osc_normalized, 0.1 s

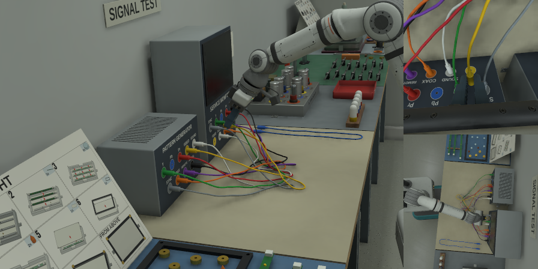R 647 -239 115, 51 -8 -85, 16 99 0, 11. Camera 380 1316 631, 21 -92 -33, -98 -20 -7

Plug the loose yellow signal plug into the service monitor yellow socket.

[0.021, -0.006, -0.092, 0.000, 0.000, 0.000, 1.00]
